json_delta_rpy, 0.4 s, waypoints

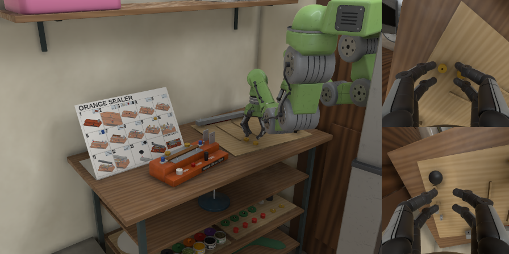R 422 -360 134, 0 0 -100, 43 90 0, 28, tips 18 -22 146, 18 22 146, -18 22 147, -18 -22 147. L 450 -115 63, -1 1 -100, 97 24 0, 35, tips 19 25 146, 18 -25 146, -18 -25 147, -18 26 147. Base. Camera -375 1157 716, 64 -67 -38, -72 -69 -1

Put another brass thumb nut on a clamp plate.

{"right": {"position": {"x": 0.0, "y": 0.3, "z": 0.1}, "thumb": {"thumb_x": 0.0, "thumb_y": -0.3, "thumb_z": -0.1}, "index": {"index_x": 0.0, "index_y": 0.1, "index_z": -0.2}, "middle": {"middle_x": 0.0, "middle_y": 0.8, "middle_z": 0.3}, "ring": {"ring_x": 0.0, "ring_y": 0.0, "ring_z": 0.1}}, "left": {"position": {"x": -4.8, "y": -27.6, "z": -21.1}, "rotation": {"roll": -0.9, "pitch": -0.1, "yaw": -5.0}, "grip": 0.28, "thumb": {"thumb_x": 0.0, "thumb_y": 0.1, "thumb_z": 0.0}, "index": {"index_x": 0.0, "index_y": -0.1, "index_z": -0.1}, "middle": {"middle_x": 0.0, "middle_y": -0.1, "middle_z": -0.1}, "ring": {"ring_x": 0.0, "ring_y": 0.1, "ring_z": -0.1}}}
